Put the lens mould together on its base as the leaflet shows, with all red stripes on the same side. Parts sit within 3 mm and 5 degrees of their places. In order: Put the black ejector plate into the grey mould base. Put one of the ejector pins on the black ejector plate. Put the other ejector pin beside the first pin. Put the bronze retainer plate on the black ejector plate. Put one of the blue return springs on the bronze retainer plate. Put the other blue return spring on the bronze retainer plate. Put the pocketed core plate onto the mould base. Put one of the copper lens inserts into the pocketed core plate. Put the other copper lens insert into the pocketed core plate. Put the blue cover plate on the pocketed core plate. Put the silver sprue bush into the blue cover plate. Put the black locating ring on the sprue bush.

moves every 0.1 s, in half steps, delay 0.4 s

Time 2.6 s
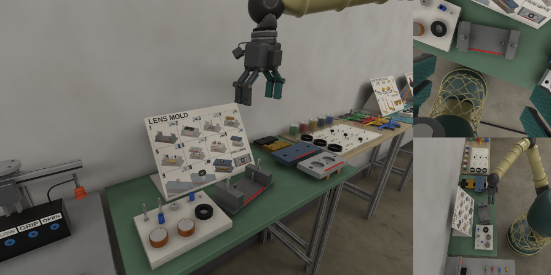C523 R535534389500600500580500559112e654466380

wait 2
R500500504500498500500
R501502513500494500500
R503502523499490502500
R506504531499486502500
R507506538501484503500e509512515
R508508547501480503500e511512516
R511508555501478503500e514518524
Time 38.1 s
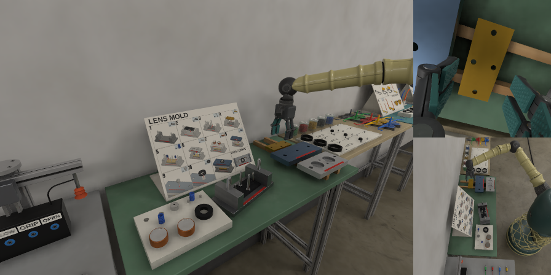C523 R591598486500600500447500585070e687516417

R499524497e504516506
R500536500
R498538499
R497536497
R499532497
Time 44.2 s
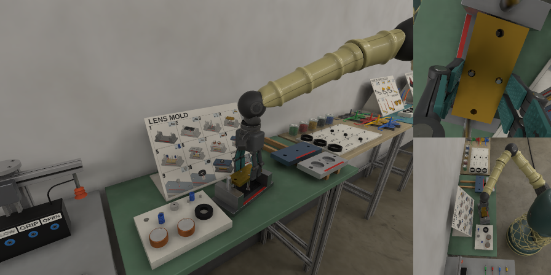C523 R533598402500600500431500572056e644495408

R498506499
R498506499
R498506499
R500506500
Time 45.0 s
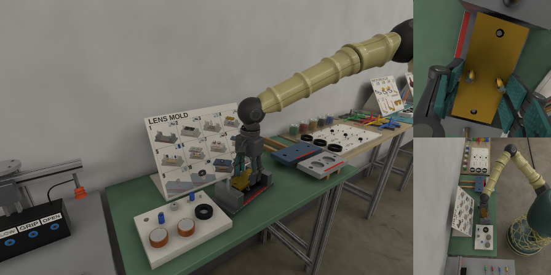C523 R533603402500600500431500572056e643496409

R500508500
R500506500e499508506
R498506499e499510506
R498508499
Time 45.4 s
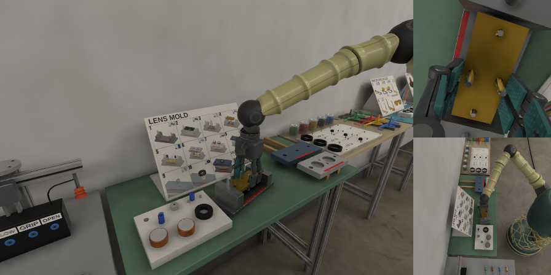C523 R533605402500600500431500572056e642497409

R500506500
R500504500
R500506500
R498508499
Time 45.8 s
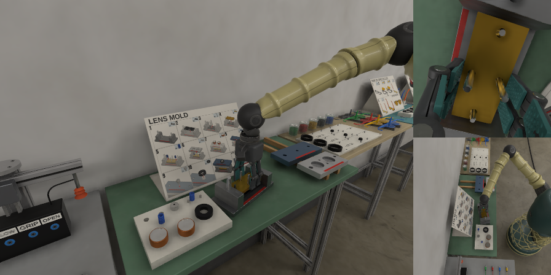C523 R533607402500600500431500572056e642498410

hold
hold
R500504500500500500512
hold
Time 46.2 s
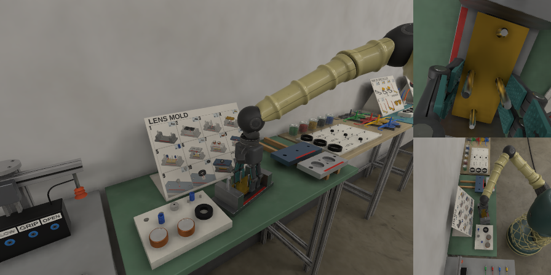C523 R533610402500600500431500572056e641499410

hold
hold
R501492498
R500478500
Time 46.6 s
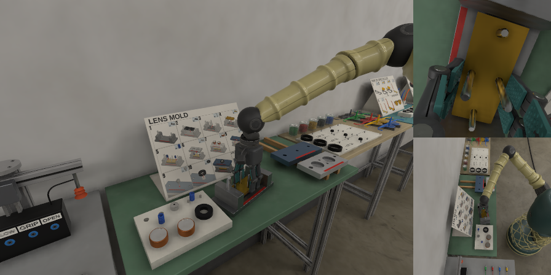C523 R533610402500600500431500572065e641499411

R496456498
R494432495e516478488
R481418485502500501464e505474483
R461420474
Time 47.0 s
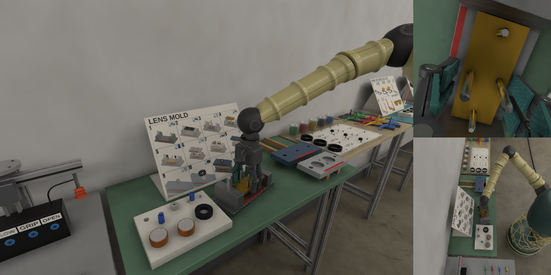C523 R533609402500600500431500572068e641498410

R442434463
R426452454
R420470449e424490475
R415482449e420500478
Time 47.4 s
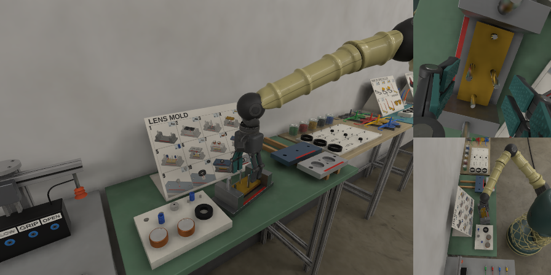C523 R530594400500600501431499572054e642492406

R413492448
R414500447
R415504445
R414508447e416514472
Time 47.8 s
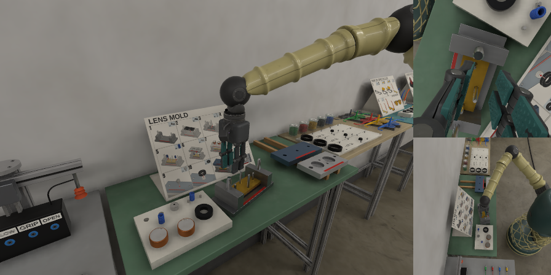C523 R514585390500600501431500572032e626489400

R415512449499500502500e417522474
R415516449e418522468
R420520449e421522465
R425524451e425526467
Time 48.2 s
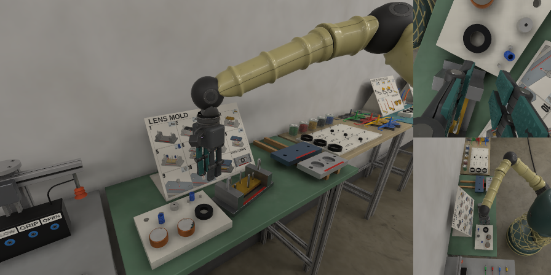C523 R495585378501600501431500572032e606491392

R436528461
R453534473
R471532483
R486526492
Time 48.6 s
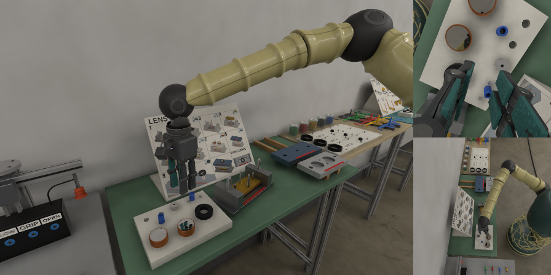C523 R479588368501600500431500572032e592494387

R496516498
hold
hold
hold
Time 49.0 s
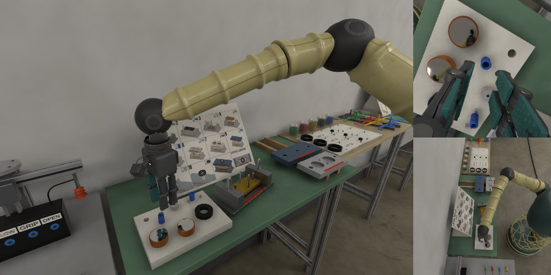C523 R467596361500600500431500572032e580500381

R499516502
R499532502
R499540502
R500538500e491520509
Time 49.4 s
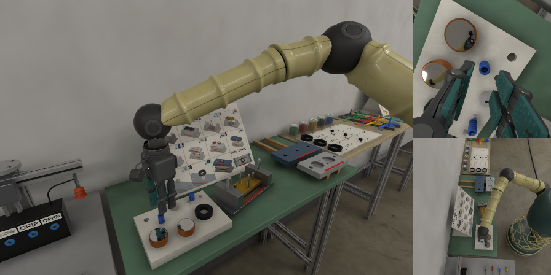C523 R467597361500600500431500572032e580500381

R501530498
R501520498
R500508500
R500502500
